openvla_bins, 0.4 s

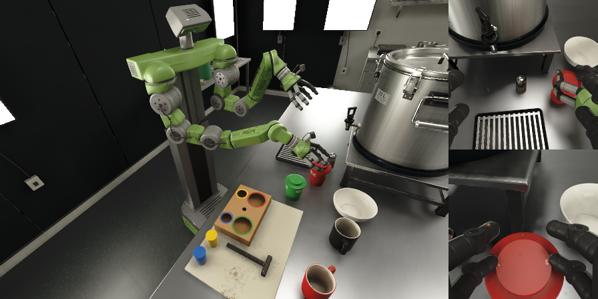R 440 51 895, 85 52 4, -33 59 -73, 43, tips 18 -30 147, 18 30 147, -18 33 147, -18 -33 147. L 385 -228 930, 68 73 -4, -60 52 -61, 110, tips 18 63 147, 18 -63 147, -18 -63 147, -18 63 147. Base. Camera 751, -8 -79 -60

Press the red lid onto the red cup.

131 134 132 135 115 144 88 128 128 128 128 128 128 128 126 127 128 130 127 128 128 128 128 128 128 223 128 128 128 128 128 128 128 128 128 128 128 128 128 128 128
